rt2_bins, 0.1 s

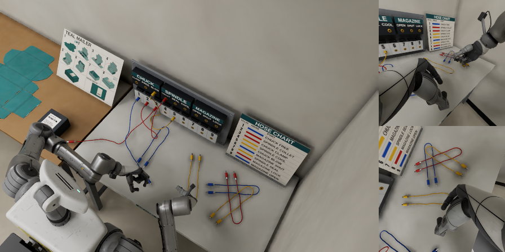R 514 -220 130, 48 69 -55, 18 -68 -71, 11, tips 16 31 122, 18 70 123, 7 47 80, -11 43 71. L 410 -52 142, -24 -60 -76, -93 38 0, 11, tips 16 -31 122, 18 -70 124, 7 -47 80, -11 -43 71. Base. Camera -95 -479 1715, 50 22 -84, 52 -85 8

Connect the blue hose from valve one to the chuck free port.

0 127 127 128 128 128 128 228 128 128 128 128 128 128 128 128 128 128 128 128 127 127 128 128 128 128 228 128 128 128 128 128 128 128 128 128 128 128 128 134 131 128
